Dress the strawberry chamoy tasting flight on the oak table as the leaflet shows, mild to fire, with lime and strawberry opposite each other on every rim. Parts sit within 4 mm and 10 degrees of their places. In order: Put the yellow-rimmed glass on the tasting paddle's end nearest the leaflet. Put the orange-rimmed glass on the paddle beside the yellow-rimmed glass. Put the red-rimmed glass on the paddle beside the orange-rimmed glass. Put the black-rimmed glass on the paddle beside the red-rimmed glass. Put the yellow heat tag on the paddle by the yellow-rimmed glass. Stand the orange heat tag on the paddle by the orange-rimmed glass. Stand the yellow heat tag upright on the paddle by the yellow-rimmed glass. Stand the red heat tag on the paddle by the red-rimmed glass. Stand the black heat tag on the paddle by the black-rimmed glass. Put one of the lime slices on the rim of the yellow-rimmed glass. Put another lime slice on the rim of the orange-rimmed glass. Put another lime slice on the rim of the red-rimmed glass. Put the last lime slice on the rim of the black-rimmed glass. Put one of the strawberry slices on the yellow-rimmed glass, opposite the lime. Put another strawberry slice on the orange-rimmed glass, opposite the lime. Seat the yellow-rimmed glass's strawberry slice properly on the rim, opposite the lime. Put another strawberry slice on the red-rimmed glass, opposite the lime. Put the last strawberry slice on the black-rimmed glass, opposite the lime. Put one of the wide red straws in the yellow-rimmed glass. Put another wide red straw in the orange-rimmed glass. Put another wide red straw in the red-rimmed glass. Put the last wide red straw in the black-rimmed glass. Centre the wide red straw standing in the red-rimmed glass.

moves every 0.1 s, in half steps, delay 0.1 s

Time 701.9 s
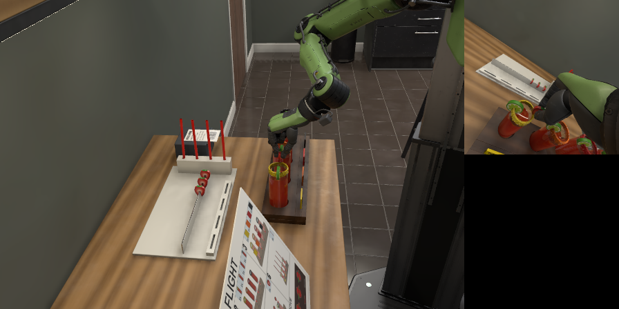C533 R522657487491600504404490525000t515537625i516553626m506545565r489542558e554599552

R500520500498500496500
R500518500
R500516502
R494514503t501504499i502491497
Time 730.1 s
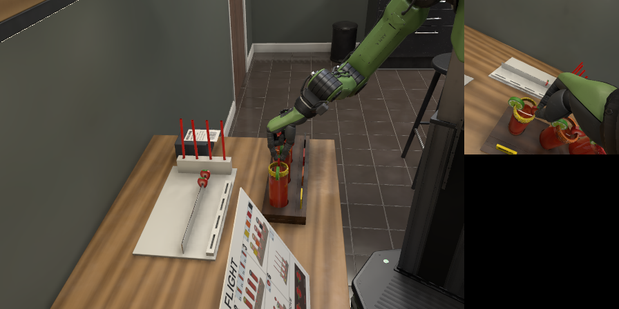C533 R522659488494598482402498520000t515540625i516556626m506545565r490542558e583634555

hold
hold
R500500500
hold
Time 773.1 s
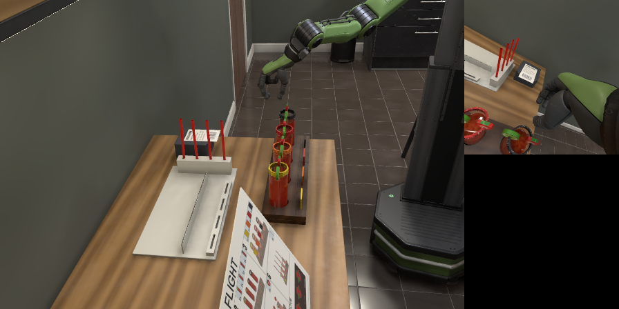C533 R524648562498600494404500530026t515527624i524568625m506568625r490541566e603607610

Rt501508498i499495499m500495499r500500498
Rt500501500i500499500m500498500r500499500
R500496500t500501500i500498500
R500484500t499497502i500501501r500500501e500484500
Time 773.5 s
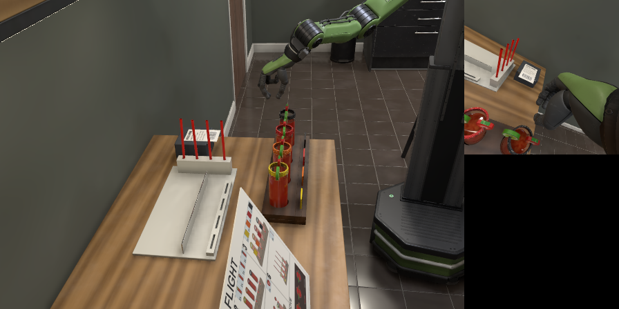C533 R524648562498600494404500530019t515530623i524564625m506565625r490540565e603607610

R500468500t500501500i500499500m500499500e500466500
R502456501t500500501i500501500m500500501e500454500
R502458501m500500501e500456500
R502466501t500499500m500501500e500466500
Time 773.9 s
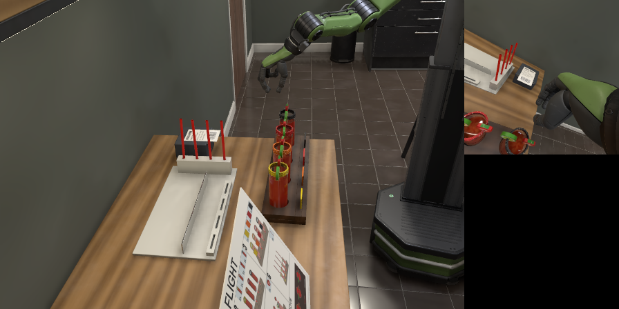C533 R524641562498600494404500530020t515530624i524564625m506565626r490540566e603601610

hold
hold
hold
hold
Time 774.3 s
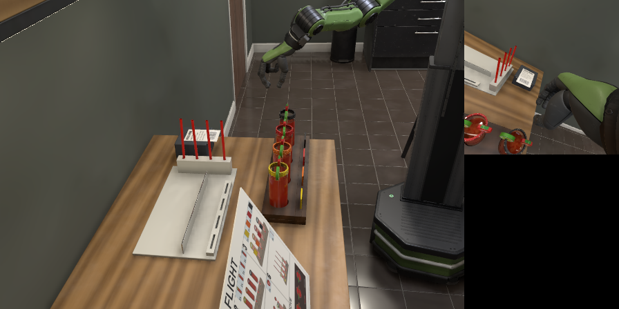C533 R524638562498600494404500530021t515529624i524565625m506565625r490540566e603597610

hold
hold
B506500498
B517500495
B529500491
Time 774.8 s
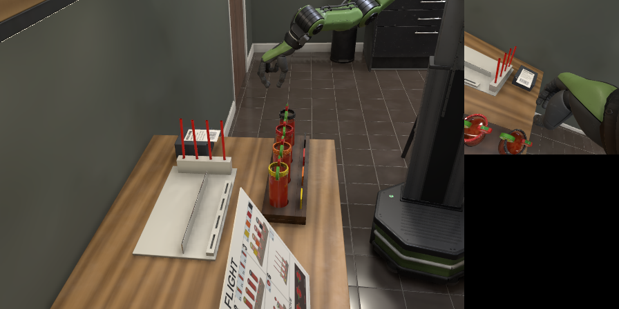C533 R524638562498600494405500530021t515529624i524565625m506565625r490540566e602597610

B540500488
B551499485
B559499482
B564499481
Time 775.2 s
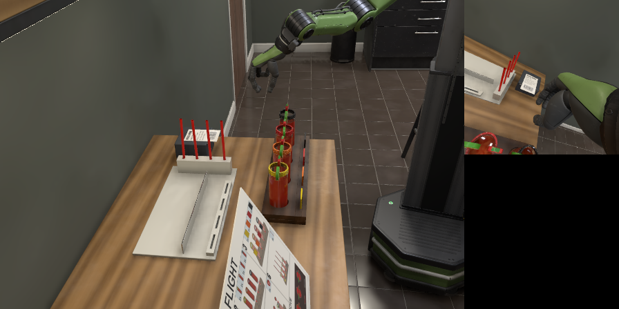C533 R514638553498600494406500533021t515529624i524565625m506565625r490540566e596597599

B567499481
R500500500 B569499479
B568499479
B565499480
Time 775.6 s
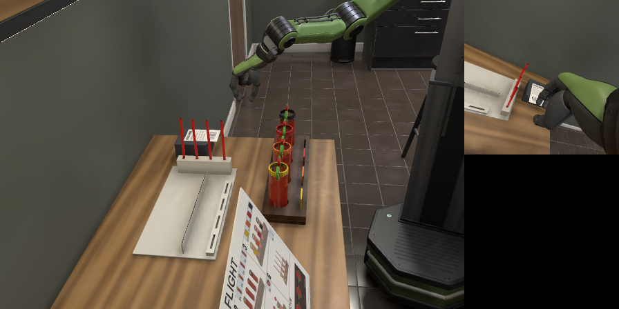C533 R499638538498600494408500539021t515529624i524565625m506565625r490540566e584597581

B559499482
R502498502 B551499485
B541499489
B530500492
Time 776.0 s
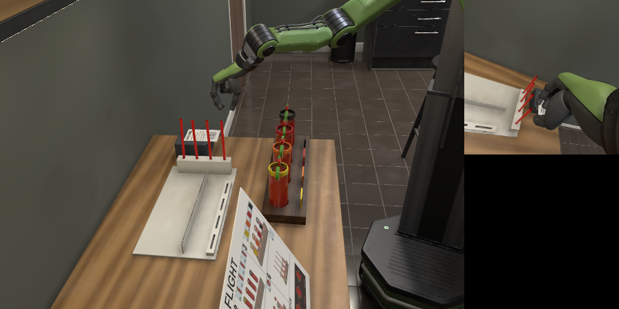C533 R486638528498600495410500543021t515529624i524565625m506565625r490540566e572597565

B517500496
hold
R504496504
hold
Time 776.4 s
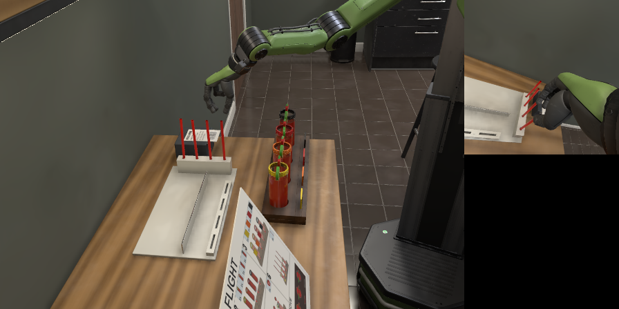C533 R482638524498600494410500544021t515529624i524565625m506565625r490540566e567597559

hold
hold
R498516504
R499530512500502500500
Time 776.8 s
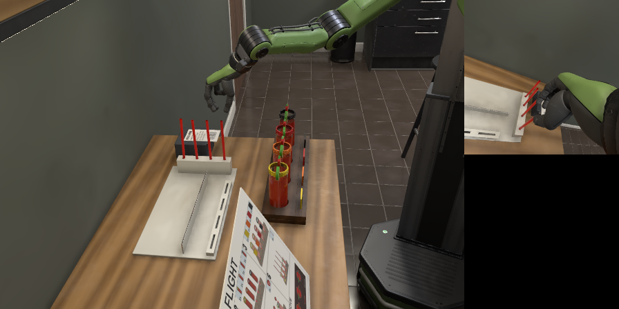C533 R482639525497600494410500544021t515529624i524565625m506565625r490540566e567597560

R500548516500500500500
R501560512500496500500
R501560506500494500500
R500548502500492500500
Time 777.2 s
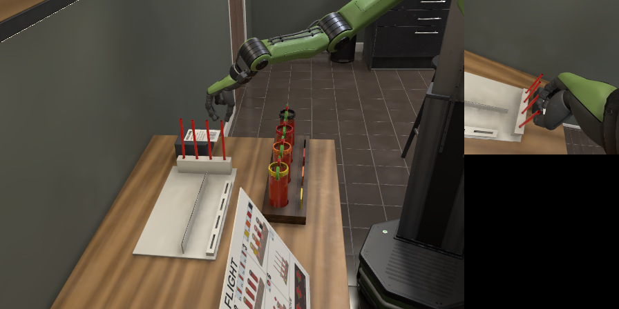C533 R482649528498600494410500543021t515529624i524565625m506565625r490540566e569599560

R500526500
hold
R502500500
hold
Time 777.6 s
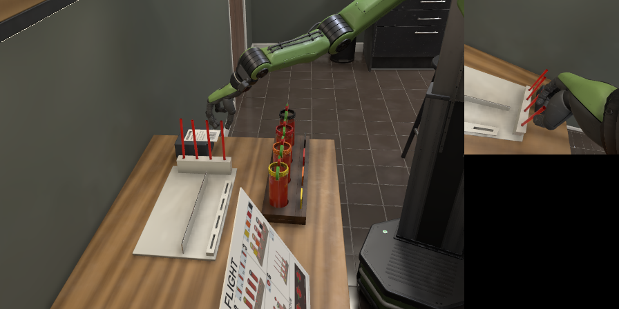C533 R482653528498600495409500541021t515529624i524565625m506565625r490540566e570600560

R500500500
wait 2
R500498502
R500498502500502500500
R500498502
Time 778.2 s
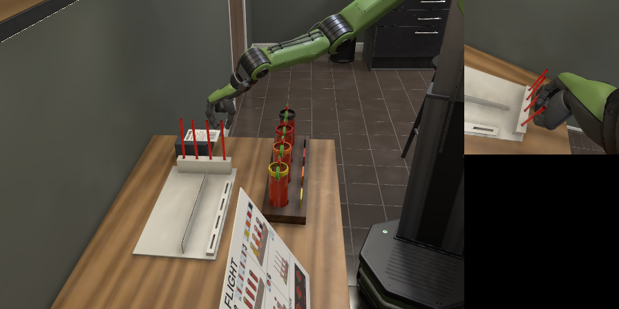C533 R482653528498600495409500541021t515529624i524565625m506565625r490540566e570601560

hold
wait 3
R502500502
hold
hold
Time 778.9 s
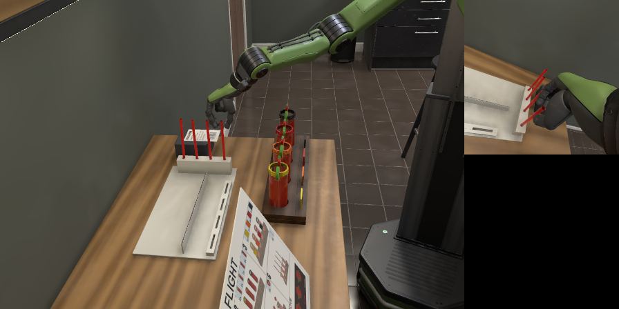C533 R482653528498600495409500541021t515529624i524565625m506565625r490540566e569600560

hold
Rt500504500i500495500m500495500
hold
Rt500504500i500495500m500495500
Rt500504500i500495500m500495500
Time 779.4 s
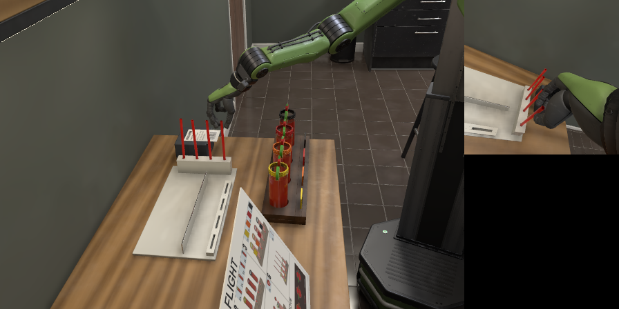C533 R482653528498600495409500542013t515532624i524560625m506561625r490540566e569601560

Ri500495500m500495500
Rt500504500i500494500m500495500
Rt500504500i500494500m500495500
Rt500504500i500495500m500495500
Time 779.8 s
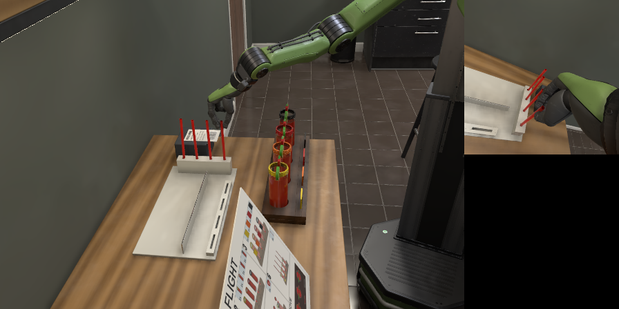C533 R482653528498600495409500542004t515536624i524555626m506555625r490540566e569601560

Rt500504500m500496500
Rt500500499i499499499m500500499
Rt500500499r500500499
hold
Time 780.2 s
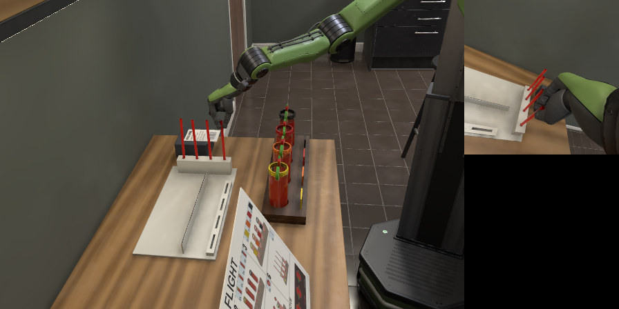C533 R482653528498600495409500541001t515537624i524552625m506553625r490540566e569601560

hold
Ri500499500
hold
R502490500500502500500r500500499
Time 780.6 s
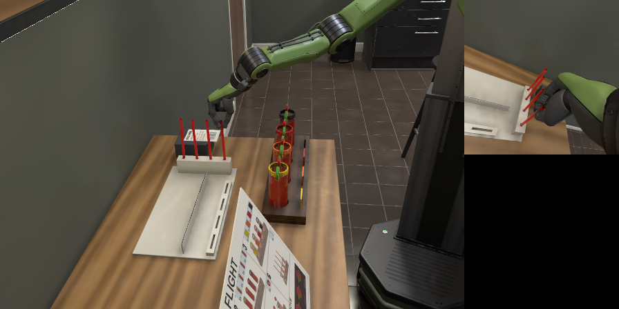C533 R482653528498600495409500541001t515537624i524552626m506554625r490540565e569601560

R500474500500504500500
R500456500500508500500
R500442500500508500500
R500438500500508500500
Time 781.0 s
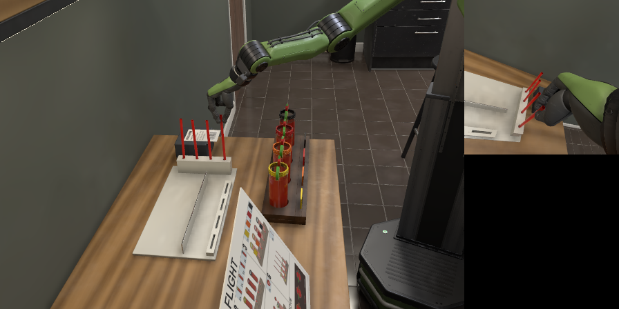C533 R482647528497600495411500545001t515537624i524552626m506554625r490540564e569600561

R502442500500508500500
R502458500
hold
R500496500
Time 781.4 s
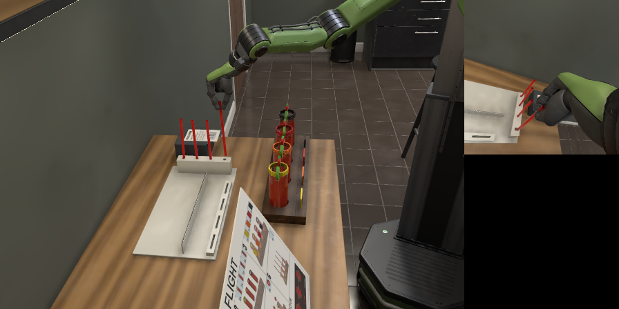C533 R482637528497600495413500549001t515537624i524552626m506554625r490540564e567597561

hold
hold
R512482485500496500500
R525462470502492500500
R541440456502488500500
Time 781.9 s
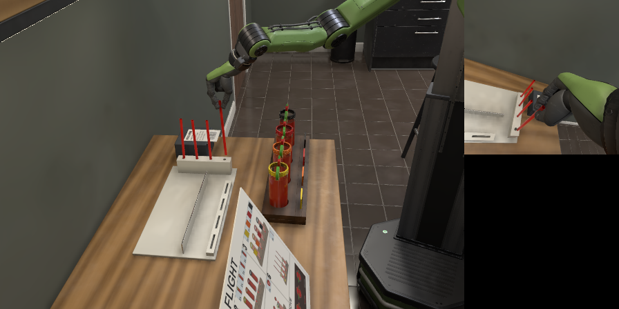C533 R483636527497600495412500548001t515537624i524552626m506554625r490540564e567597561

R551428449502486500500
R562418444500484502500
R568416445498482502500
R568418447498482500500
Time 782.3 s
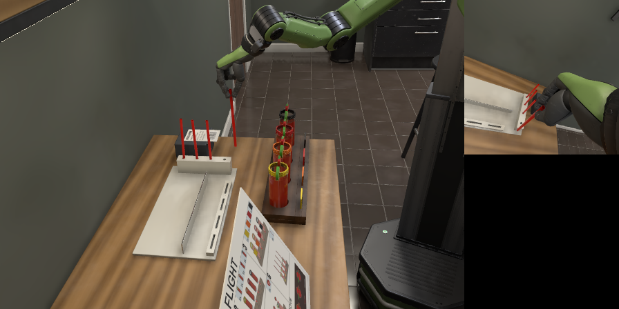C533 R495620516496600495407498538001t515537624i524552626m506554625r490540564e568599559

R565422452498482500500
R556434462496486500500
R543450472496490502500
R524472484498494500500
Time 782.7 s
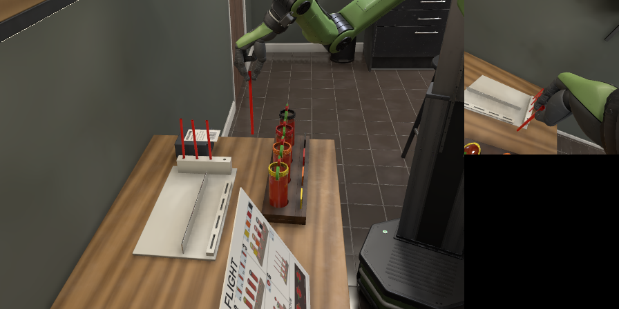C533 R507605508496600493404498527001t515537624i524552626m506554625r490540564e569598555

hold
hold
hold
hold
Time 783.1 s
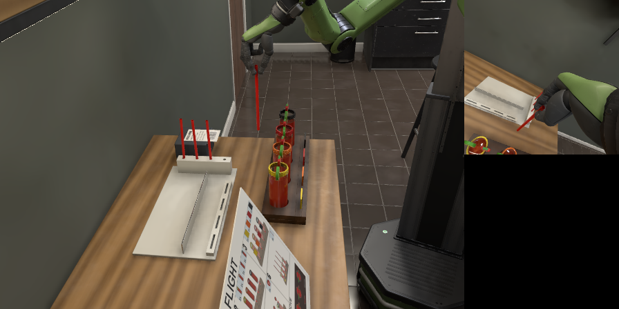C533 R509603507496600492403498526001t515537624i524552626m506554625r490540564e569598554

hold
B500500505
B500500519
R500500498t500501500 B500500536
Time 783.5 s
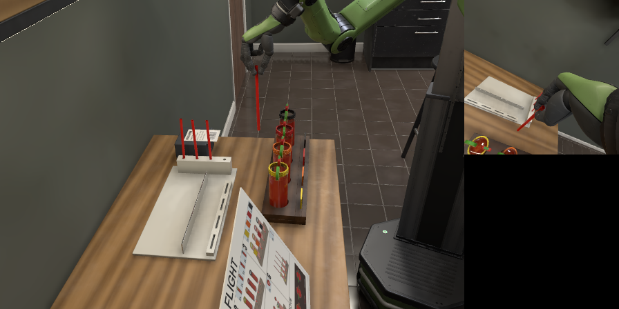C533 R509603505496600492403498525001t515537624i524552626m506554625r490540564e569598554

R503500494 B500500547
B500500546
B500500532
hold
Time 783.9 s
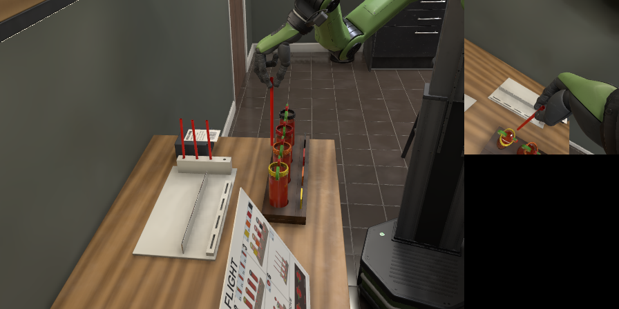C533 R518603483497600492401498513001t515537624i524552626m506554625r490540564e571598541

R496498507
hold
hold
R503500497
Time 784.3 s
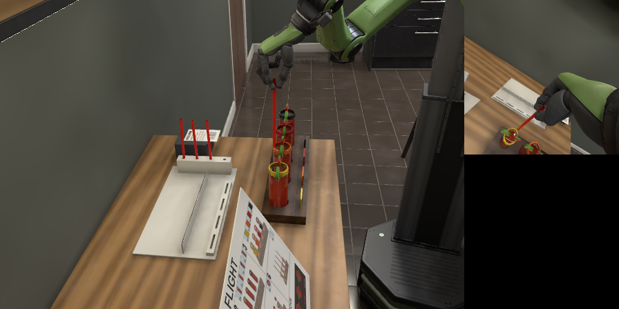C533 R518603483497600492401498512001t515537624i524552626m506554625r490540564e572598538

hold
hold
hold
hold
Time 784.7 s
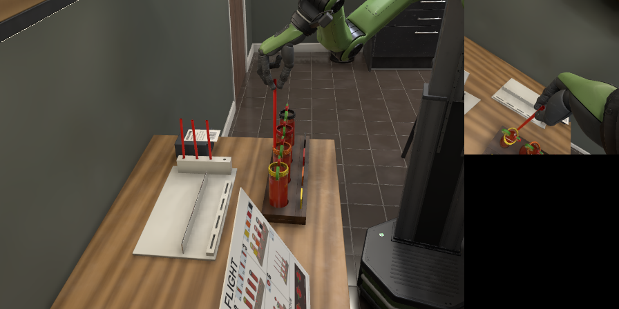C533 R519603483497600492401498512001t515537624i524552626m506554625r490540564e572598538

hold
R501512496
R501526496
R501542496502498500500
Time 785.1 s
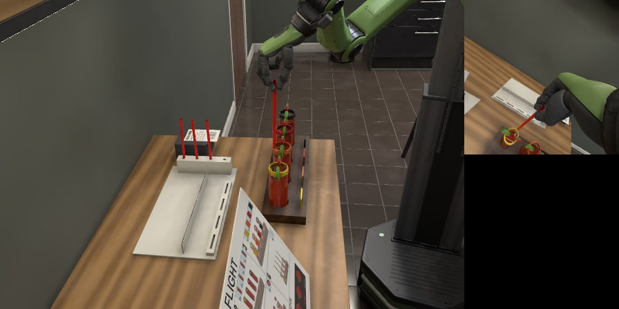C533 R519604482497600492401498512001t515537624i524552626m506554625r490540564e572598539

R501550496
R500562498502498500500
R500572498500498500500
R502578499500498500500
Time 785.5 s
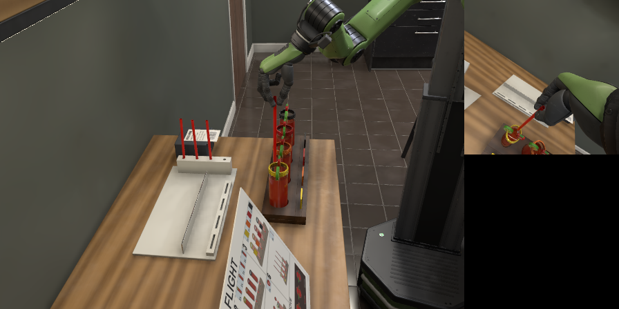C533 R519615482497600493401498510001t515537624i524552626m506554625r490540564e574603541

R502578499500496500500
R506578499500494500500
R509576498500492500500
R511572497500490500500
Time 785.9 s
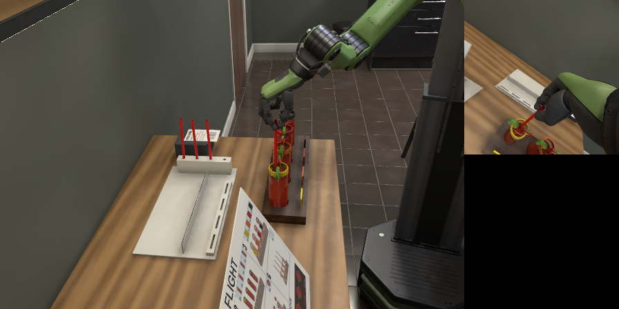C533 R520632482498600493400498507001t515537624i524552626m506554625r490540564e578609545

R509566496500490500500
R507558498500492500500
R504544499498494501500
R502526500500496502500
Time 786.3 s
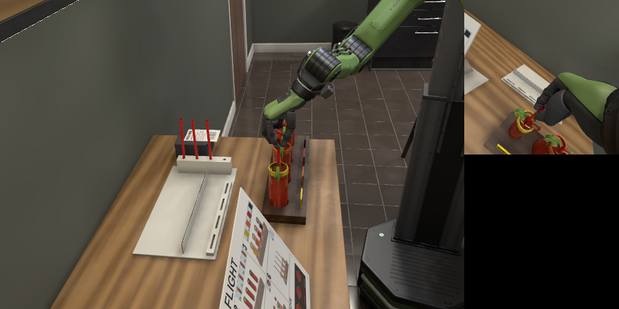C533 R521645481499600493400499500001t515537624i524552626m506554625r490540564e581613549

R500508500500498500500
hold
hold
hold
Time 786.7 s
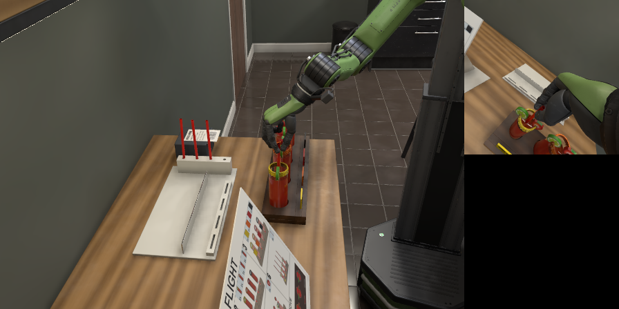C533 R521647481498600492400498499001t515537624i524552626m506554625r490540564e582614549

R500504500
R500508500
R502508500
R502506500
R500504500
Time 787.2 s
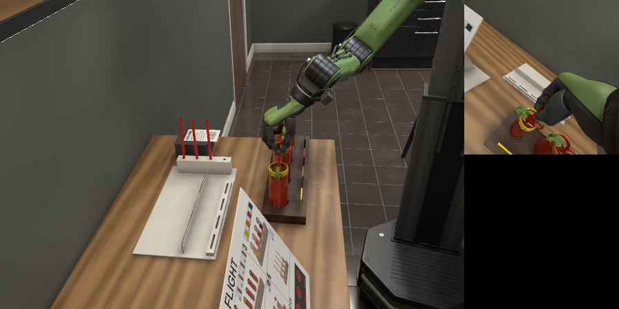C533 R521648481499600492400499499001t515537624i524552626m506554625r490540564e583615550

R500504500500498500500
R500504500
R500506500
hold
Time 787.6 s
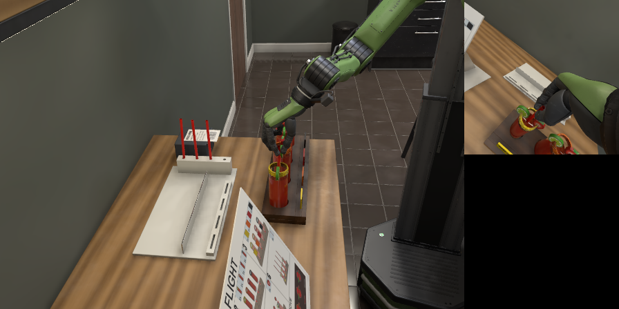C533 R521649481499600492400498498001t515537624i524552626m506554625r490540564e583615550

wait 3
Rt500499500
Rt500498500i500502500m500502500
Rt500497500i500503500m500503500
Rt500496500i500505500m500505500
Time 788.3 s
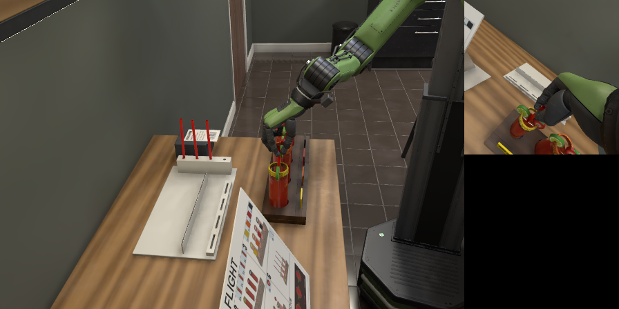C533 R521650481499600492400499498002t515536624i524552625m506554625r490540564e583615550

Rt500499500i500507500m500504500
Rm500503500r500500501
Rr500500502
hold
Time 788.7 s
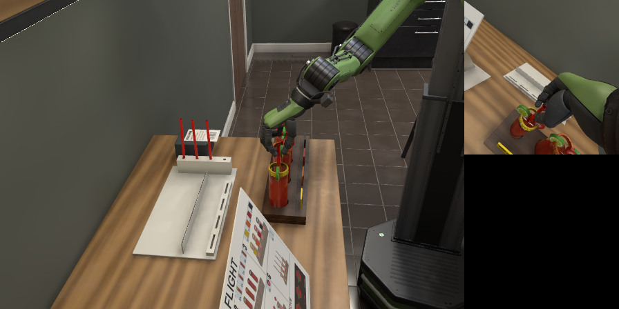C533 R521650481499600492400499498010t515534624i524559625m506559625r490540564e583615550

hold
Rm500501501
hold
hold
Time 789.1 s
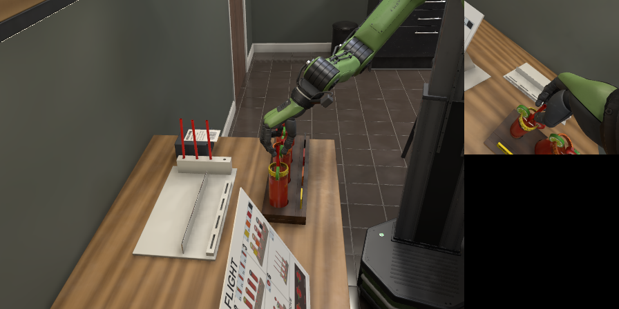C533 R521650481499600492400499498011t515534624i524560625m506560625r490540566e583615550

hold
Rt500493501i500506500m500506500
R502498500
R502496500t500494500
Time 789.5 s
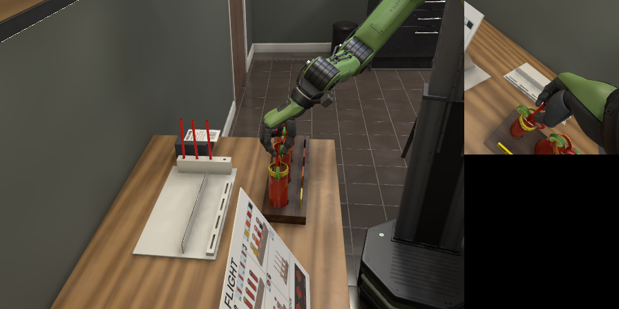C533 R521650481499600492400499498013t515533624i524561625m506561626r490540566e583615550

R500494500
R500490500
R500484500502500500500
R500470500
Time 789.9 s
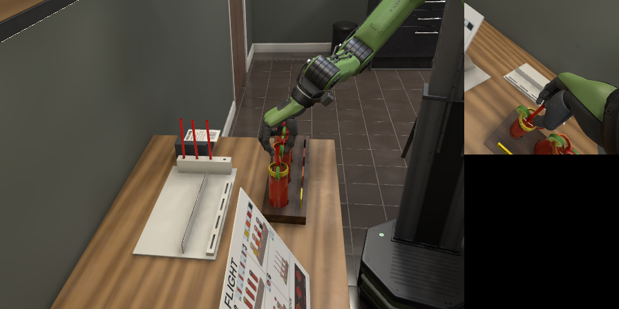C533 R521648481498600492400498498024t515527624i524566625m506566626r490540566e583615550

R496456501504502501500
R469454511504510501500
R438462526504520501500
R411476544502528499500
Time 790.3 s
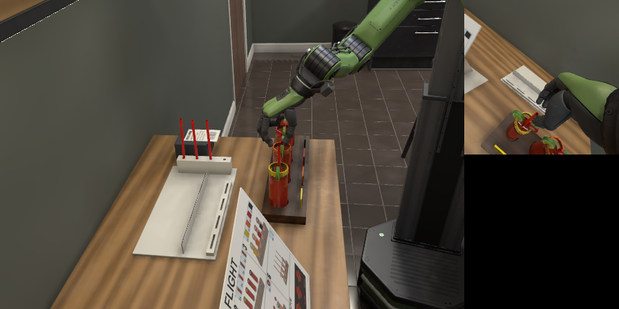C533 R519641482498600494400498501024t515527624i524566625m506566626r490540566e580612548

R398486555502532499500
R398494561498532500500
R408500564498530500500
R426502558496526499500
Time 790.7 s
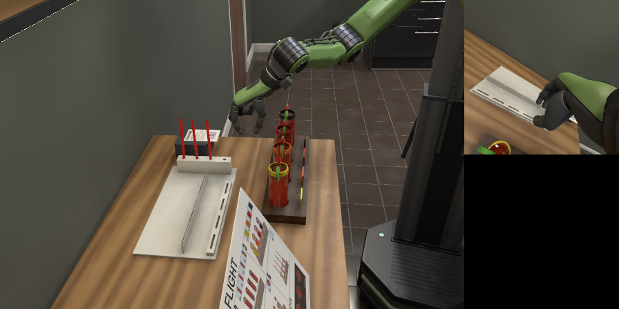C533 R499638492498600496402499522024t515527624i524566625m506566626r490540566e572602545

R445502546496520501500
R470502528498512501500
hold
hold
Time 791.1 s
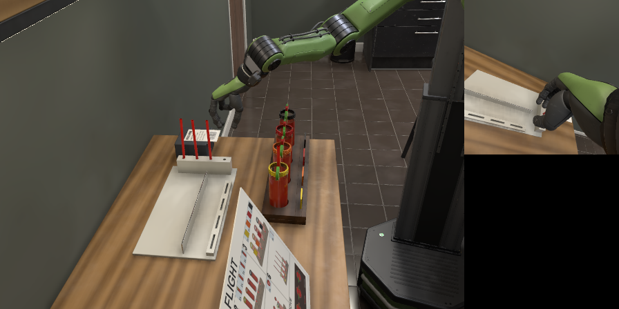C533 R487638501498600494407500536024t515527624i524566625m506566626r490540566e568596544

hold
hold
R500500500 B501500499
B506500489
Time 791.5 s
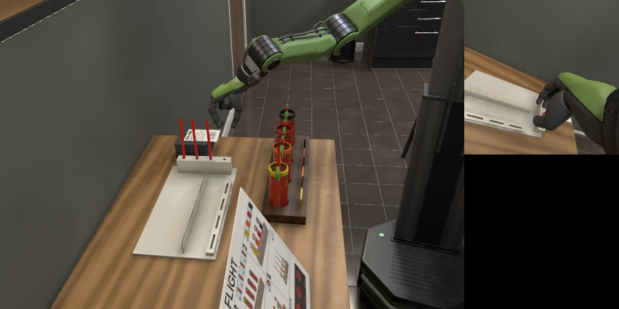C533 R487638502498600494407500536024t515527624i524566625m506566626r490540566e568596544

B515500471
R498500500 B524499453
R494504499 B529498443
R494504499 B529498443
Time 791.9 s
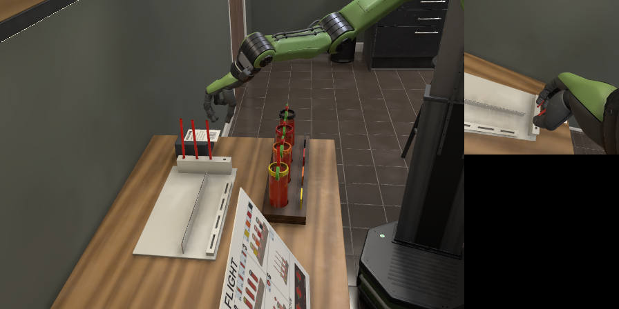C533 R482638511497600494410500543024t515527624i524566625m506566626r490540566e565596548

B524499455
B515500474
hold
R508496498
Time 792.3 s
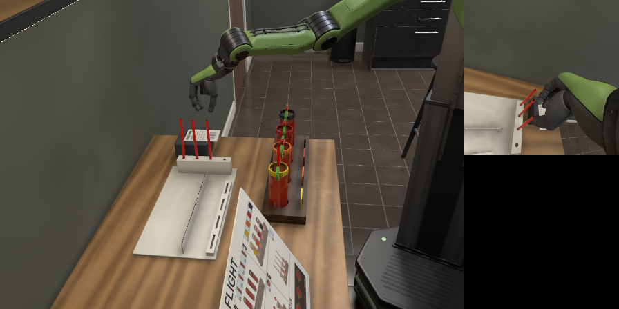C533 R470639529497600495416500554024t515527624i524566625m506566626r490540566e559596555

hold
hold
hold
R498514500500498500500
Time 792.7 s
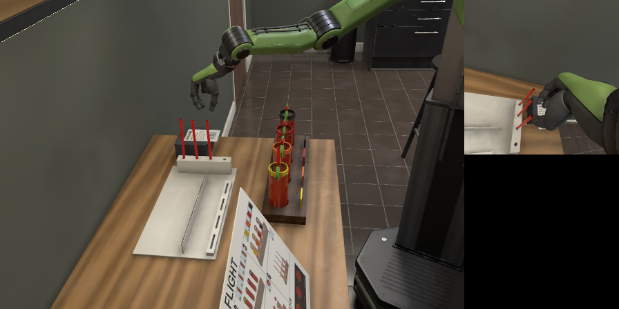C533 R472638529497600495416500554024t515527624i524566625m506566626r490540566e559596555

R500528502
R502548504500494500500
R500558504500492500500
R500558502500492500500
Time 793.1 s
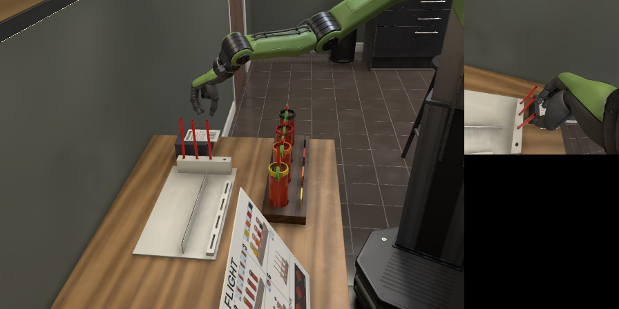C533 R471643529497600495415500553024t515527624i524566625m506566626r490540566e560597555

R500548500500492500500
R500528498
hold
hold
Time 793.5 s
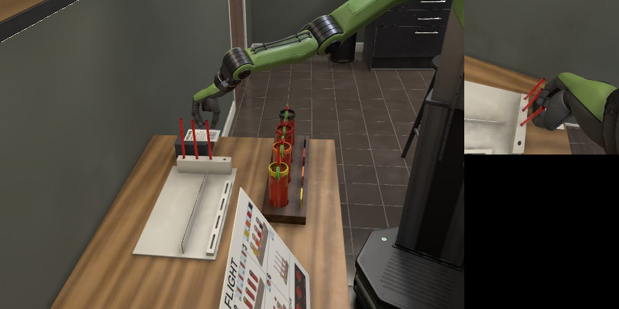C533 R471654530497600495412500548024t515527624i524566625m506566626r490540566e561599554

hold
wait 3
R500500500
hold
hold
